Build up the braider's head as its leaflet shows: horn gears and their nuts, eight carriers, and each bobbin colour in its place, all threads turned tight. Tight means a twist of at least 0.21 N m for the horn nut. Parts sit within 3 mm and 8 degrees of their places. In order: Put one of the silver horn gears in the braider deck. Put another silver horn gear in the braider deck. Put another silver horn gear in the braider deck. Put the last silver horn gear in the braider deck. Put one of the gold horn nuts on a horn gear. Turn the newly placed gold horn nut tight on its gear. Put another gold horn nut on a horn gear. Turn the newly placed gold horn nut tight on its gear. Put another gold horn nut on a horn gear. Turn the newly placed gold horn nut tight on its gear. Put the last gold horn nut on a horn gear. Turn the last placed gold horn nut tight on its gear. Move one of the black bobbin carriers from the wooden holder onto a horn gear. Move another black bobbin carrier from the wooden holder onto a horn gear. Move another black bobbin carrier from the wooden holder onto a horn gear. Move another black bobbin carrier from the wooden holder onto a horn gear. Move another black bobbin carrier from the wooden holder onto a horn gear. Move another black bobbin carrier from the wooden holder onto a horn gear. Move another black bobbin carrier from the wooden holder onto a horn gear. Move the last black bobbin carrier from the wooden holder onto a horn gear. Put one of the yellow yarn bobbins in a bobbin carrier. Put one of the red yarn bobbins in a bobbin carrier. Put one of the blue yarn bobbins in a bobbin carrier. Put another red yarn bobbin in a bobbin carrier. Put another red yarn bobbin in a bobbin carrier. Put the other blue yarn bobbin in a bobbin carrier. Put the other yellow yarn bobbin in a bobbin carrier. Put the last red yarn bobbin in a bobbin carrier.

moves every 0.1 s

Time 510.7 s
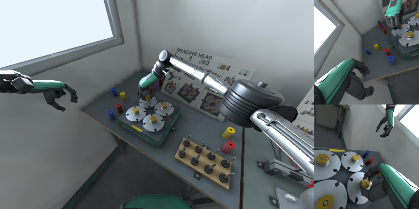C545 R486594362500600500402500482019t516530623i524564624m506564624r490540563l479539557e553545299 L403577334500600500471500404038t515480624i524427625m506427626r490460566l479461560e370529230 E501536

Rr500500497l501501497
R500499500500504500500t502526490
R499500500500521500500r500500497l500500498e530500499
R499500499500538500500l500500498
R499500499500546500500i497489496m501490496r500501497l500500498
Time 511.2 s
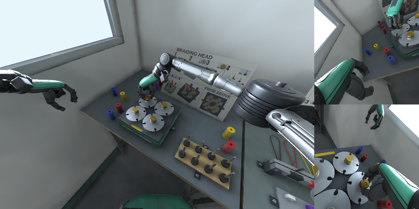C545 R486594362501600500400501508018t515531623i525564625m505563624r490540559l479540554e563545299 L403577333500600500471500404038t515480624i524427625m506427626r490460566l479461560e370529230 E501536

R499500499500547501500
R498500499500547501500r500501498l500501498
R498500499499546500500e511491498
R498500499499546500500e500503500
R498500500500549500500t505526490r499501499l500501499
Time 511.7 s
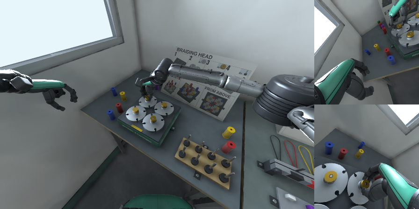C545 R486594362500600500436500577018t513531623i524564624m506564624r490541557l479541551e573541297 L403577333500600500471500404038t515480624i524427625m506427626r490460566l479461560e369529230 E501536

R498500500500553500500
R499500501500555499500
R499500501500555499500
R499500501500555499500e450499505
R499500501500555499500t507526490r500501500e445496502
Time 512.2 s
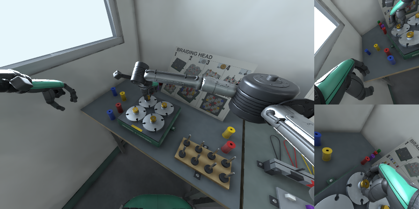C545 R486594362499600500531500595018t513531623i524563624m506564624r490542556l478542551e558542300 L403577333500600500471500404038t515480624i524427625m506427626r490460566l479461560e369529231 E501536

R499499501499555499500
R499499501499549499500
R499500501499530499500
R500500500500512499500
hold
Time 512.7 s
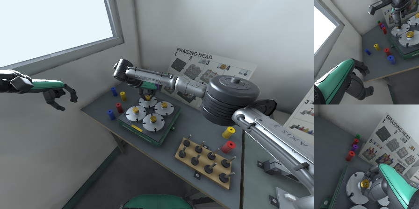C545 R486594361499600501576500565018t514531623i524564624m506564624r490543556l478542551e539542298 L403577333500600500471500404038t515480624i524427625m506427626r490460566l479461560e370529231 E501536

hold
R500499501499499499500t506524491m500490496
R500499501499498499500t503511497i499495499m500495499
R500500501499497500500t500499500i500501500m500501500e502496501
R500500501499494500500
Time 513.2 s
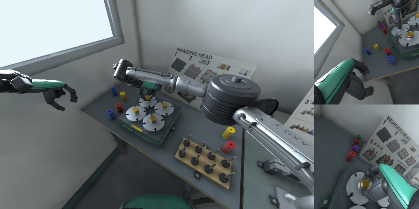C545 R486594362500600501574500567021t514529624i524564625m506565625r490543556l478542551e539541298 L403577333500600500471500404038t515480624i524427625m506427626r490460566l479461560e370529231 E501536

R500500501499478500500t500499500i500502500m500502500
R501500500499460500500t500499500i500503500m500501500
R502500499500449500500t500497500i500504500m500503500e555496504
R502500499500447500500t500494500i500504500m500505500r500498503l500499503
R502500499499447500500t501494500i500503501m501504500r500497504
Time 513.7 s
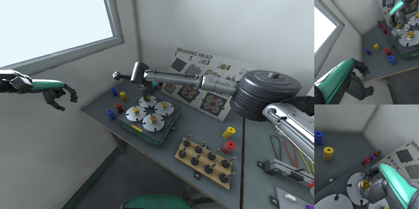C545 R485594362501600500511499599031t514524624i524569624m506570625r490542558l478541552e558540300 L403577333500600500471500404038t515480624i524427625m506427626r490460566l479461560e369529230 E501536

R501500499499447501500t501497501i500502501r500498506l501498506e542501494
R501500499499447501500l500499503
R501499500500447501500t500501500i500501500r500500503
R501500500500449501500r500500502l500500502e514504497
R501499501500452501500r500500502
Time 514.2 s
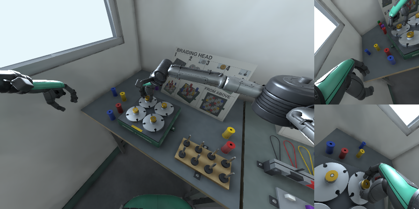C545 R486594361501600500429501570034t515522624i524571625m507571625r490540563l478540557e573541297 L403577333500600500471500404038t515480624i524427625m506427626r490460566l479461560e369529230 E501536

R501499502500453501500r500500502
R500499501499452501500r500500502l501500502
R500500501499451501500
R500499500500451501500
R500500500500458501500
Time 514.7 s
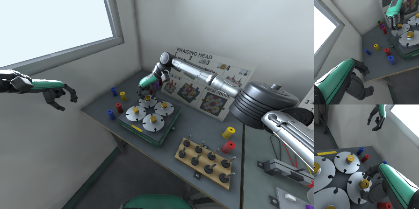C545 R486594362501600500400501504034t515522624i524571625m507571625r490540566l479540559e561546298 L403577333500600500471500404038t515480624i524427625m506427626r490460566l479461560e370529230 E501536

R499500499500476501500
hold
hold
hold
hold
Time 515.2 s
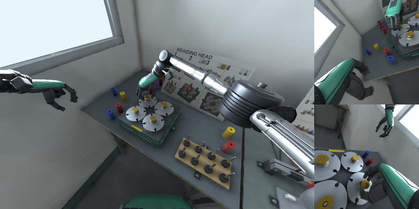C545 R486594362500600500402500483034t515522624i524571625m507571625r490540566l479540559e553546299 L403577333500600500471500404038t515480624i524427625m506427626r490460566l479461560e369529230 E501536

Rt500504500i499496500m500497500
Rt500510500i499490500m500491500
Rt500505500i499498500m500499500
R501499500500499500500t501514496i499494498m499494498r500500498l500500498
Rt502523492i499491496m499492496r500500497
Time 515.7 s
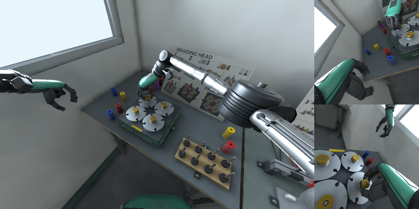C545 R486594362500600500402500482021t515530624i523566625m506566624r490540565l479540558e553546299 L403577333500600500471500404038t515480624i524427625m506427626r490460566l479461560e369529230 E501536

Rt503527490i499487496m499488496l501500497
R499499500500507500500t502524491r500500497
R499499500500524500500t502526490i498487496m500488496r500500497l501501498e533500498
R499499500500539500500i498487496l500500498
R500499499500546500500r500500497l500500498
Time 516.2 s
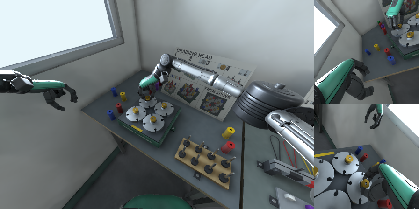C545 R486595362501600500402501518019t516530624i524564624m506564624r490540561l479540555e563546298 L403577334500600500471500404038t515480624i524427625m506427626r490460566l479461560e369529231 E501536

R499499499500547500500l500500498
R499499500500546500500
R499499500500546500500r500501498l500501498
R499499500500547500500
R499500500500550500500
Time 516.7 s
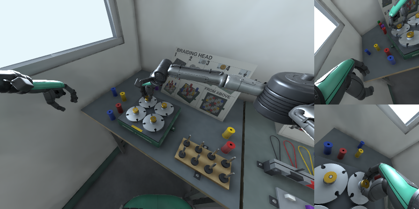C545 R486594362500600500444500583019t515530624i524563625m506564624r490541558l478541552e573540297 L403577334500600500471500404038t515480624i524427625m506427626r490460566l479461560e370529231 E501536

R499499500500553500500i498489496r500501498l500501499
R500499501500555500500
R500499501500555499500
R500499501500555499500t504526490i498489497r499502499e452500505
R500499501500555498500
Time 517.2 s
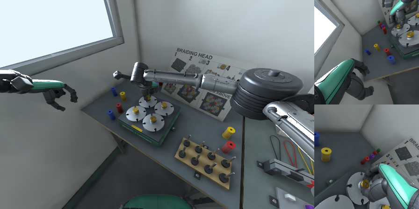C545 R486594362499600500533500594019t514530624i523563625m506564624r490542556l478542551e558538300 L403577333500600500471500404038t515480624i524427625m506427626r490460566l479461560e370529231 E501536

R500499501500555498500
R501499500499547499500
R501499499499528499500t504524491i499491497m499490496
hold
Rt504523492
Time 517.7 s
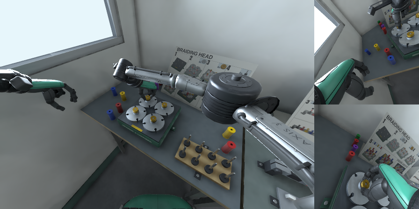C545 R486594361500600500576500565019t515530624i524563625m506564625r489543556l478542551e539540298 L403577333500600500471500404038t515480624i524427625m506427626r490460566l479461560e370529230 E501536

hold
Rt503520493i498492497m500492496
R501499500500500500500t501508498i499497499m500496499
R501499500500499500500t499500500i501500500m500501500
R501499500500498500500t500499500i500501500m500501500
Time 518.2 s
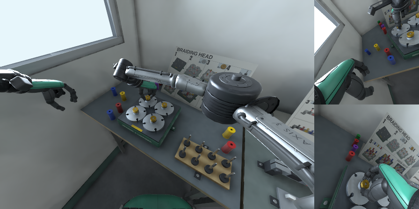C545 R486594361500600500576500565021t515529624i524564625m506565625r489543556l478542551e539540298 L403577333500600500471500404038t515480624i524427625m506427626r490460566l479461560e370529230 E501536

R500500500500495500500t500499500i500502500m500502500
R500500500500481500500t500499500i500502500m500503500e523494503
R501500500500463501500t500496499i500504500m500505500
R502499499500451501500t500494500i500505500m500505500r500499502l500500503
R502500499499447500500m500503500r500498506l501498505e553497501
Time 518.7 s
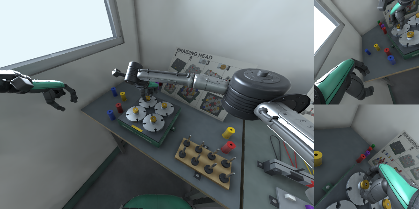C545 R486594362500600500533500595032t515523624i524569625m506571625r490542557l478542552e552539300 L403577333500600500471500404038t515480624i524427625m506427626r490460566l479461560e370529230 E501536

R500500499500446500500i500503500r500498504l500499503
R500500499500446501500t500500501r500498506l501498505
R500500499500446501500t500501500r500499505e537502493
R500500499500447501500t500501500
R500499500500449501500m501500501l500500502
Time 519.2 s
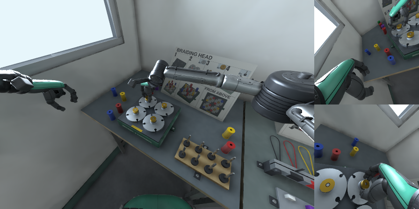C545 R486595362501600500445501583034t515522624i524571625m506571625r490540565l479539558e571539298 L403577334500600500471500404038t515480624i524427625m506427626r490460566l479461560e370529231 E501536

R500500500499451502500r500500501
R501499501500453502500
R500500501500453502500
R500500501500453501500
R500500500500453501500
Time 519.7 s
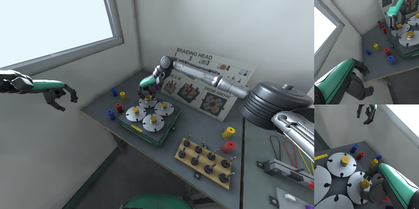C545 R486595362501600500401501517034t515522624i524571625m507571626r490540566l478539559e567546298 L403577334500600500471500404038t515480624i524427625m506427626r490460566l479461560e369529230 E501536

R499499500500455500500
R499500499500470500500
R499499499500487500500
hold
hold
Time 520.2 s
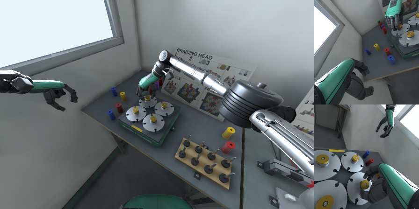C545 R486595362500600500402500482034t515522624i524571625m507571626r490540566l478539559e553546299 L403577334500600500471500404038t515480624i524427625m506427626r490460566l479461560e370529231 E501536

hold
Rt500506500i500495501m500494500
Rt500510500i500490501
Rt500505500i500493500m500494500
Rt500499500i500494500m500494500
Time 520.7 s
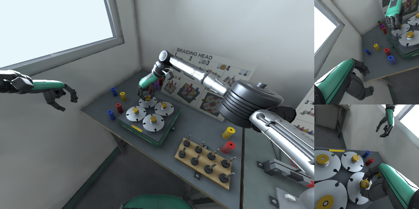C545 R486595362500600500402500482023t515527625i524565626m507565626r490540566l478539559e553546299 L403577334500600500471500404038t515480624i524427625m506427626r490460566l479461560e370529231 E501536

Rt500507498i499495498m499496498
Rt501517495i498491497m499493497r500501497l501500498
Rt502523493i498490496m499492496r500500497
Rt502518494i499492497m500494497l501501497
R500499500500510500500t503519494i499490497m500493497r500500497
R500499500500527500500t503518495m500492497l501500498e538501498
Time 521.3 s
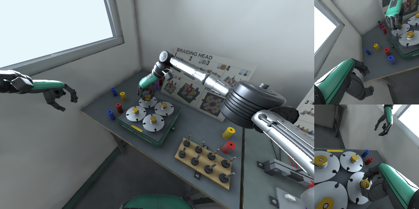C545 R486595362501600500401501486019t514529624i524564625m506564625r490540562l479540556e555546299 L403577334500600500471500404038t515480624i524427625m506427626r490460566l479461560e370529230 E501536

R500499500500541500500t503519494i498489497r500500497l500500498
R500499499500546500500r500501497l500500498
R500499499500547501500t503521493i498487496m500491496l500500498
R500500499500546501500t503523492m500490496r500501497l500501498
R499500499500546500500i498486496l500501498
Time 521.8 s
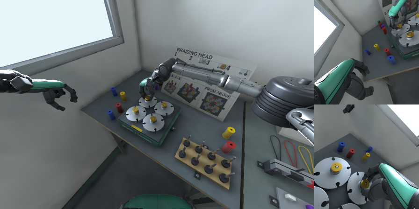C545 R486594362500600500423500564019t514530624i525563626m507563625r490541558l478541553e573542297 L403577333500600500471500404038t515480624i524427625m506427626r490460566l479461560e370529230 E501536

R499500499500547500500i497487496m499490496r500501498l500501498
R499500500500550500500t504522493l500501498
R499500500500553500500
R499499500499555499500
R500499501499555499500t504520493i498488496m500492497r500501499e456498506
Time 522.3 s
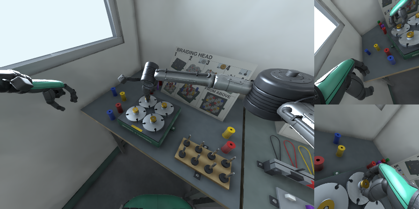C545 R486594362499600500500500600019t514529624i524563626m506563625r490542556l478542551e566538299 L403577333500600500471500404038t515480624i524427625m506427626r490460566l479461560e370529230 E501536

R500499501500555499500i498489496
R500499500500555498500m500493497
R499499500500555499500t504520494e439504497
R499499500499544499500t504522493
R500499500499524499500
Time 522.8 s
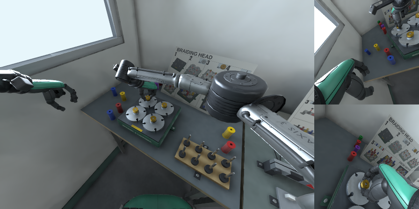C545 R486594362499600500574500567019t514529624i524563625m506563625r490543556l478542551e541540299 L403577333500600500471500404038t515480624i524427625m506427626r490460566l479461560e370529230 E501536

R500499500499508499500
hold
hold
Rt504517495i499491498m500494498
R500499500499498500500t501506499i500497499m500498499
R500499500499497500500t500499500i500501500m500501500
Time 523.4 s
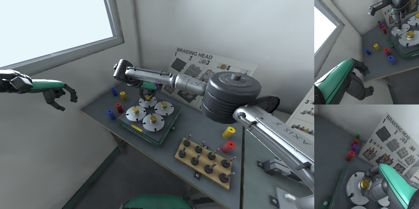C545 R486594362500600500576500565020t514529624i524563626m506563625r490543556l478542551e539540298 L403577333500600500471500404038t515480624i524427625m506427626r490460566l479461560e370529230 E501536

R500499500500493500500t500499500m500501500
R500500500500478500500t500499500i500502500m500502500
R501500500499460500500t500498500i500502500m500502500e544495506
R501500499499450500500t500495500i500506500m500506500r500499501l500499501
R501500499499447500500t501495500i500506500m500506500r500499502
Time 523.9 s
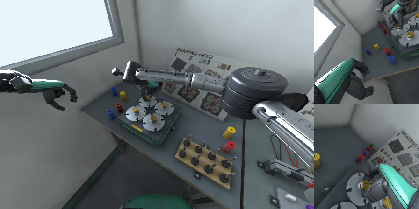C545 R486594362500600500537500593027t513525624i524567626m506567625r490543556l478542551e553538300 L403577333500600500471500404038t515480624i524427625m506427626r490460566l479461560e370529230 E501536

R501500499499447501500t501497500m500504500r500498506l501498505e548498496
R501500499499447501500r500499504l501499504
R501499499500447501500r500497504l501499506
R500500499500447501500t501500500r500498503
R501500500500449501500r500499503l500499504e515507496
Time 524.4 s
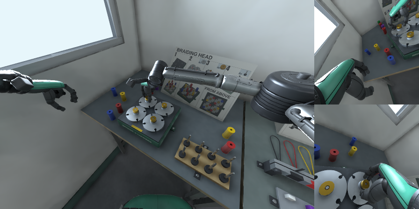C545 R486594362501600500449501586035t514522624i524571626m506571625r490539562l479539557e572540297 L403577334500600500471500404038t515480624i524427625m506427626r490460566l479461560e370529231 E501536

R501500501500452501500r500500502l500500502
R500499501499454501500r500500502
R500500501499454501500r500501501
R500500500499453501500r500501501
R500500500500452501500r500501501
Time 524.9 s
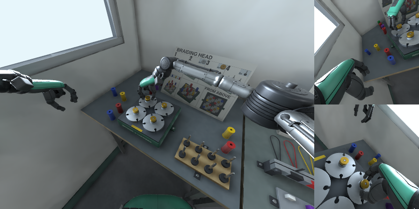C545 R486595362501600500402501522035t515522624i524571626m506571625r490540565l478539559e567546298 L403577333500600500471500404038t515480624i524427625m506427626r490460566l479461560e370529230 E501536

R499500500500457501500
R499500500500474501500
R500500499500490500500
hold
hold
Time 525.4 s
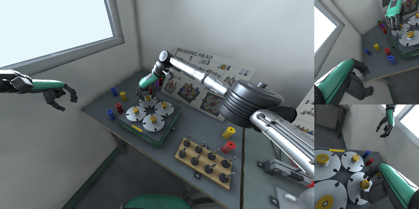C545 R486595361500600500402500482035t515522624i524571626m506571625r490540566l478539559e553546299 L403577333500600500471500404038t515480624i524427625m506427626r490460566l479461560e370529230 E501536

hold
hold
Rt500504500i500496500m500496500
R500499500t500510500i500490500m500491500
Rt500504499i500498499m500498499
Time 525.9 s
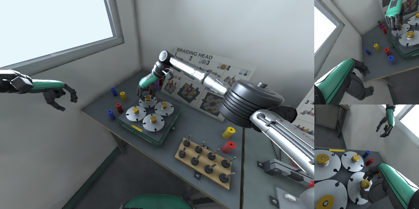C545 R486595362500600500402500482027t515525624i524567626m506568625r490540566l478539559e553546299 L403577333500600500471500404038t515480624i524427625m506427626r490460566l479461560e370529230 E501536

Rt499500500i500498500m500499500
Rt500504499i499496499m500498499
Rt501516496i499490498m500491498r500500498l500500498
Rt503526491i498485495m499487495r500500497l501500497
Ri498486496
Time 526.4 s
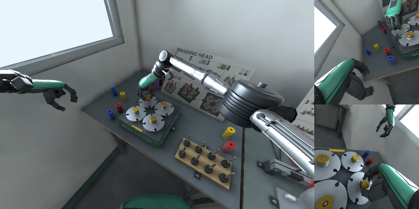C545 R486595362500600500402500482020t515530624i524564625m506564625r490540564l479539558e553546299 L403577333500600500471500404038t515480624i524427625m506427626r490460566l479461560e370529230 E501536

R500500500500506500500r500500497l501501497
R500499500500523500500t503524492r500500497e531501499
R500499500500539500500t503524491i497486495l500500498
R500499500500546500500t503525490i497485495m500490496r500500497l500500498
R499500500500547500500t503524491l500500498
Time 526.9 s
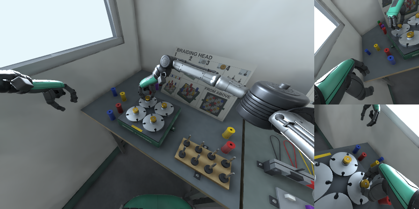C545 R486595362501600500403501526018t515531624i524564625m505563624r491540560l479540554e567545298 L403577334500600500471500404038t515480624i524427625m506427626r490460566l479461560e369529231 E501536

R499500500500547500500r500501497l500501498
R499500500500546501500i498486495l500501498
R499500500500547501500t502523492m501491497
R499500500500550500500m501492497r499501499
R499500500500553499500t503522492i497487496l500501499
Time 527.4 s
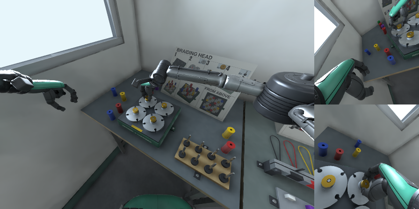C545 R486595362500600500452500588018t514530624i525563625m506563624r490541557l478541552e572539297 L403577334500600500471500404038t515480624i524427625m506427626r490460566l479461560e369529231 E501536

R499500500500554499500i497488496r499501499e467494507
R499499501500555499500t504521493r500501499
R500499501500555499500
R500499501500555499500
R500499501499555499500e441503497
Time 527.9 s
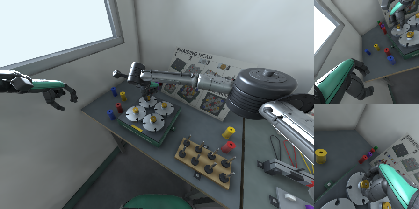C545 R486594362499600501542500591019t513529624i524563625m506563624r490542556l478542551e552539300 L403577333500600500471500404038t515480624i524427625m506427626r490460566l479461560e370529231 E501536

R500500500499547499500t506521493i498489497m500493497r500501500
R500499499500528499500i498490497
Rt507521493
R500500500499502500500
hold
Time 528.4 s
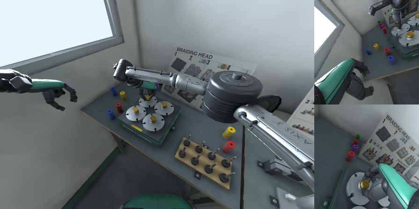C545 R486594362500600501576499565019t513529624i524563625m506563624r490543556l478542551e538539298 L403577333500600500471500404038t515480624i524427625m506427626r490460566l479461560e370529230 E501536

hold
Rt506518495i498491497m499493498
R500499500499498500500t502508498i499496499m500497499
R500499500499497500500t500499500i500501500m500501500
R500500500499493500500t500499500i500501500
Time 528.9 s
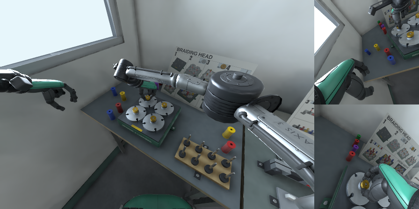C545 R486594362500600501575500567021t513528624i524564626m506564625r490543556l478542551e539539298 L403577333500600500471500404038t515480624i524427625m506427626r490460566l479461560e370529230 E501536

R500500500499478500500t500499500i500502500m500502500
R500500499499460500500t500498500i500502500m500502500e543494505
R501500499500449500500t500496500i500505500m500504500
R501500498500447500500t501495500i500506500m500506500r500498504l500500503
R501501499499447501500t502495500m500504500r500499504l501498505e548499497
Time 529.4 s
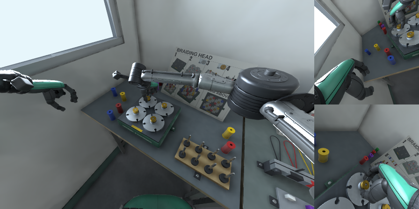C545 R486595362501600501520499598031t513523624i524569626m506569625r490542557l478542551e558538300 L403577334500600500471500404038t515480624i524427625m506427626r490460566l479461560e370529231 E501536

R500500499499447501500t502498500r500498507l501498506
R501500500499447501500t501500500l500499503
R500499499500447501500r500499505l500500502
R501499500500449501500r500500502l500500502
R501499500500452501500r500500502
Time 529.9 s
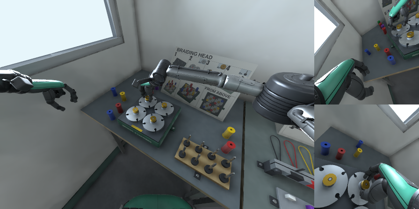C545 R486594361501600500435501576035t515522624i524571626m506571625r490540565l478540558e573540297 L403577333500600500471500404038t515480624i524427625m506427626r490460566l479461560e369529230 E501536

R501500501499454501500
R500500501499454501500l500499501
R499500500499453501500
R499500500500452501500
R500500500500457501500
